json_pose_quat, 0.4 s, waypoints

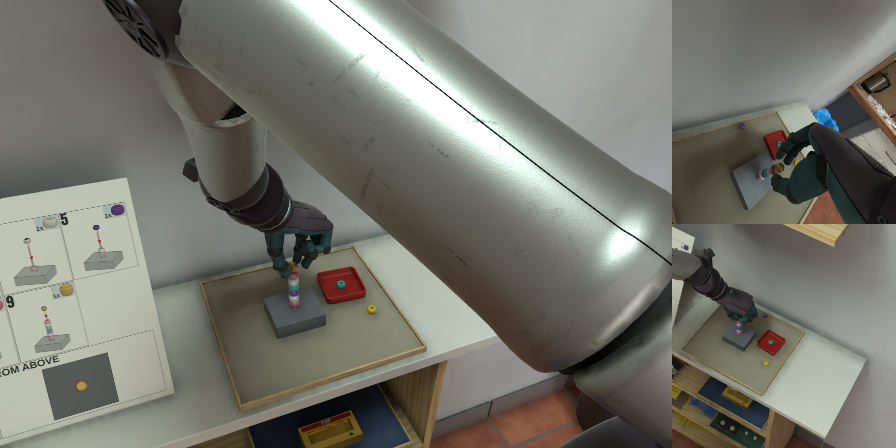R 617 -62 118, 0 0 -100, 34 -94 0, 21, tips 15 29 124, 24 65 126, 6 65 125, -10 40 66, -21 39 60. Camera 70 244 630, 67 -47 -57, -56 -83 2
{"arm": {"position": [0.617, -0.062, 0.118], "rotation": [0.001, 0.985, 0.172, -0.001], "gripper": 0.021, "thumb": [0.015, 0.029, 0.124], "index": [0.024, 0.065, 0.126], "middle": [0.006, 0.065, 0.125], "ring": [-0.010, 0.040, 0.066], "little": [-0.021, 0.039, 0.060]}}

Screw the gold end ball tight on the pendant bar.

{"arm": {"position": [0.616, -0.063, 0.118], "rotation": [0.002, 0.789, 0.615, 0.001], "index": [0.024, 0.066, 0.125], "little": [-0.021, 0.039, 0.059]}}
